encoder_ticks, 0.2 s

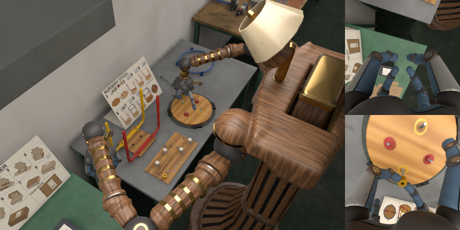R joints 62 71 -107 100 68 -77 -23, 632 -352 90, 0 0 -100, 42 91 0, 17, tips 0 -18 162, 128 0 169, 0 18 162, -128 0 170. L joints 83 87 -83 118 91 -97 94, 539 484 389, 0 0 -100, -50 -87 0, 39, tips 0 30 179, 30 0 179, 0 -29 179, -29 0 179. Torso joints 378. Base. Camera -85 923 1579, 35 -56 -75, -84 -54 1
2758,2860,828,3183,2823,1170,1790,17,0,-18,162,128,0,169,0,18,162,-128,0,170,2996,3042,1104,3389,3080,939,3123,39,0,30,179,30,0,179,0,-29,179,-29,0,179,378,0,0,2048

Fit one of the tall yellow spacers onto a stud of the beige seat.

2755,2844,818,3167,2808,1182,1785,2,0,-11,157,128,0,169,-1,7,154,-128,0,170,2996,3041,1104,3388,3080,939,3123,40,0,29,179,30,0,179,0,-30,179,-30,0,179,378,0,0,2048
